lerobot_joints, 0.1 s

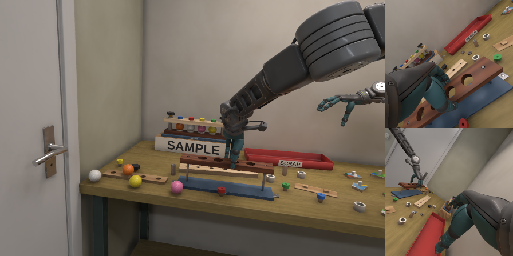R joints -44 31 25 139 83 -44 -47, 356 -263 1098, 38 32 -87, 67 55 50, 96, tips 15 -12 123, 21 106 124, 4 106 125, -13 107 122. L joints 63 61 -94 95 100 -30 -44, 520 252 965, 7 0 -100, -47 88 -3, 48, tips 15 -15 124, 21 -78 125, 4 -78 125, -12 -77 122. Torso joints 526. Base. Camera 85 999 1263, 63 -75 -22, -76 -65 6
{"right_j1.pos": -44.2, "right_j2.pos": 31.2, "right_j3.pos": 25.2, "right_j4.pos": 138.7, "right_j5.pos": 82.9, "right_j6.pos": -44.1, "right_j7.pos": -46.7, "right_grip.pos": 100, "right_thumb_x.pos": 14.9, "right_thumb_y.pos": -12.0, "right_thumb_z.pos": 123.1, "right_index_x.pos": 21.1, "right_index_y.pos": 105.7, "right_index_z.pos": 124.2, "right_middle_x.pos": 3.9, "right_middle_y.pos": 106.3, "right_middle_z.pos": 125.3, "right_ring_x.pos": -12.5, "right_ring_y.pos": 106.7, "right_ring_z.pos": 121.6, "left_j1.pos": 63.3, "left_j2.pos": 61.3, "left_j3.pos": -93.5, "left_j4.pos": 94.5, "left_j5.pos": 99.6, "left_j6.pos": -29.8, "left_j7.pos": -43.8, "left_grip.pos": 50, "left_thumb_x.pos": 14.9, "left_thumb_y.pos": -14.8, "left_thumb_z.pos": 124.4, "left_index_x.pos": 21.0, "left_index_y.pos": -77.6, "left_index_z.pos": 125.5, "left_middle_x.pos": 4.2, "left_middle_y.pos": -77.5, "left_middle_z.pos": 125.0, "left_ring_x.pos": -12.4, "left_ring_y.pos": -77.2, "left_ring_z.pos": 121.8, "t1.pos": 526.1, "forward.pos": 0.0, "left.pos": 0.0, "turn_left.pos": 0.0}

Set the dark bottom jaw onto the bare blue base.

{"right_j1.pos": -44.3, "right_j2.pos": 31.1, "right_j3.pos": 25.3, "right_j4.pos": 138.8, "right_j5.pos": 82.9, "right_j6.pos": -44.1, "right_j7.pos": -46.7, "right_grip.pos": 100, "right_thumb_x.pos": 14.9, "right_thumb_y.pos": -12.0, "right_thumb_z.pos": 123.1, "right_index_x.pos": 21.1, "right_index_y.pos": 105.6, "right_index_z.pos": 124.3, "right_middle_x.pos": 3.9, "right_middle_y.pos": 106.3, "right_middle_z.pos": 125.3, "right_ring_x.pos": -12.6, "right_ring_y.pos": 106.7, "right_ring_z.pos": 121.6, "left_j1.pos": 63.0, "left_j2.pos": 61.4, "left_j3.pos": -93.8, "left_j4.pos": 94.9, "left_j5.pos": 98.9, "left_j6.pos": -29.4, "left_j7.pos": -43.3, "left_grip.pos": 34, "left_thumb_x.pos": 18.5, "left_thumb_y.pos": -59.7, "left_thumb_z.pos": 108.4, "left_index_x.pos": 20.1, "left_index_y.pos": -50.5, "left_index_z.pos": 118.5, "left_middle_x.pos": 4.5, "left_middle_y.pos": -62.7, "left_middle_z.pos": 120.9, "left_ring_x.pos": -12.5, "left_ring_y.pos": -70.5, "left_ring_z.pos": 120.8, "t1.pos": 526.0, "forward.pos": 0.1, "left.pos": 0.1, "turn_left.pos": 0.0}
